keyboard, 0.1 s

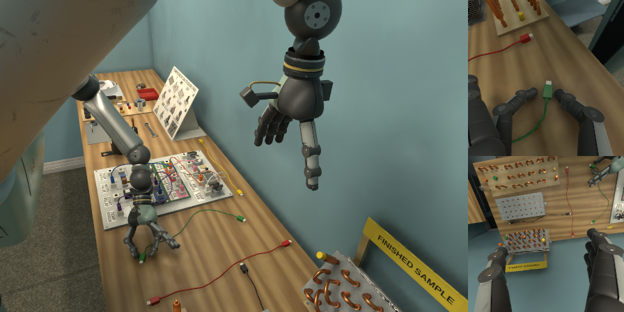R 110 286 468, 0 100 0, -38 0 93, 126, tips 0 -75 145, 23 74 147, 0 74 147, -23 74 147. L -246 785 670, 13 68 -72, -98 17 -1, 27, tips 0 23 145, 23 -102 129, 0 -21 147, -23 -103 129. Base. Camera 807, 3 53 85, 100 -5 0

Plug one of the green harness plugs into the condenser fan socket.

R> a1 L> x14 thumb 0 4 -1 middle 0 -1 -2
